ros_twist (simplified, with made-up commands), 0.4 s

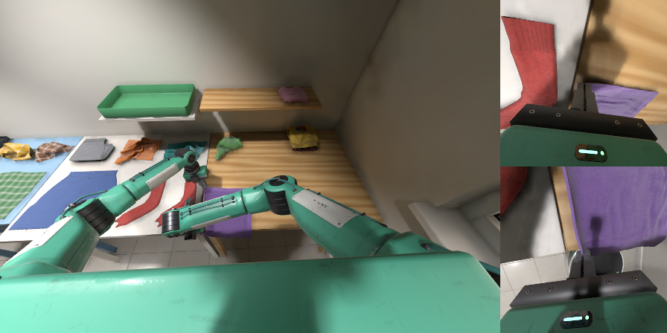R 375 199 39, 18 -20 -96, 4 -98 21, 3. L 607 216 38, -13 -21 -97, 7 -98 20, 2. Base. Head -3 52. Camera 131 -1 793, 62 -3 -79, -5 -100 0

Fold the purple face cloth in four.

right_twist: {linear: {x: 0.003, y: 0.003, z: -0.001}, angular: {x: 0.00, y: 0.02, z: 0.03}}
right_gripper: {position: 0.000}
left_twist: {linear: {x: 0.004, y: 0.008, z: 0.000}, angular: {x: 0.00, y: 0.01, z: 0.01}}
left_gripper: {position: 0.001}
cmd_vel: {linear: {x: 0.000, y: 0.000}, angular: {z: 0.000}}
head: {pan: 0.00, tilt: 0.00}
